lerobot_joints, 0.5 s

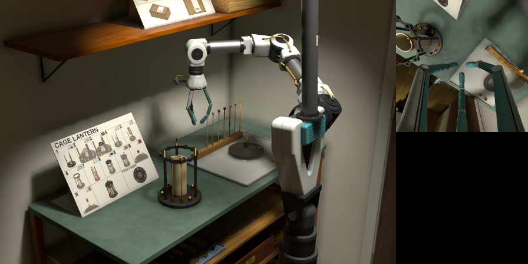R joints 123 34 -110 85 -66 90 -48, 561 -114 255, -1 0 -100, 9 -100 0, 23, tips 0 -18 199, 16 9 199, -16 9 199. Torso joints 299. Base. Camera -776 1592 1108, 57 -73 -38, -79 -61 0
{"j1.pos": 123.2, "j2.pos": 34.4, "j3.pos": -109.9, "j4.pos": 85.2, "j5.pos": -66.3, "j6.pos": 89.9, "j7.pos": -48.5, "grip.pos": 13, "thumb_x.pos": 0.0, "thumb_y.pos": -18.2, "thumb_z.pos": 199.3, "index_x.pos": 15.6, "index_y.pos": 8.8, "index_z.pos": 199.2, "middle_x.pos": -15.8, "middle_y.pos": 8.7, "middle_z.pos": 199.1, "t1.pos": 299.3, "forward.pos": 0.0, "left.pos": 0.0, "turn_left.pos": 0.0}

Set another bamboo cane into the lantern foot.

{"j1.pos": 120.9, "j2.pos": 42.3, "j3.pos": -113.0, "j4.pos": 70.8, "j5.pos": -70.7, "j6.pos": 92.2, "j7.pos": -71.4, "grip.pos": 13, "thumb_x.pos": 0.0, "thumb_y.pos": -18.1, "thumb_z.pos": 198.9, "index_x.pos": 15.5, "index_y.pos": 8.6, "index_z.pos": 199.1, "middle_x.pos": -15.3, "middle_y.pos": 8.6, "middle_z.pos": 198.9, "t1.pos": 298.5, "forward.pos": 0.0, "left.pos": 0.1, "turn_left.pos": 0.0}
